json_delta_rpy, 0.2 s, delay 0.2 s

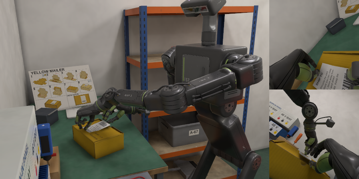R 426 -256 99, 85 9 -53, 52 6 85, 13, tips 14 33 124, 23 60 125, 6 61 125, -10 41 61, -22 40 56. L 551 -248 95, 21 -18 -96, -75 60 -28, 0, tips 18 -37 124, 16 -59 125, 6 -43 75, -10 -41 66, -21 -39 59. Base. Camera 877 761 556, -50 -82 -27, -85 52 -3

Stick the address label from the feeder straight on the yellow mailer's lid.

{"right": {"grip": 0.15, "thumb": {"thumb_x": -0.2, "thumb_y": 1.8, "thumb_z": 0.0}, "ring": {"ring_x": 0.0, "ring_y": 0.0, "ring_z": 1.5}}, "left": {"grip": 0.12, "thumb": {"thumb_x": -1.6, "thumb_y": 1.3, "thumb_z": -0.1}}}
